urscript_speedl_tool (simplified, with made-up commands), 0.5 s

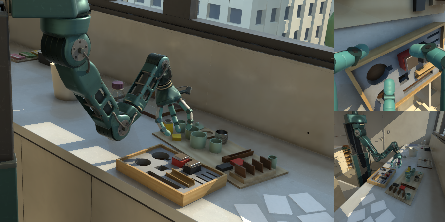R 85 676 1651, 36 86 -35, -4 -36 -93, 67, tips 0 -42 153, 36 21 153, -36 21 152. Base. Camera 1663, 2 35 94, 100 -7 0

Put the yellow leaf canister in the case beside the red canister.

speedl(in_tool([-0.009, -0.195, -0.074, 0.41, -0.31, -0.43]), a=5)
rq_move(140)
set_thumb([0.000, 0.000, 0.000])
set_index([0.000, 0.000, 0.000])
set_middle([0.000, 0.000, 0.000])
set_base([0.000, 0.000, 0.000])
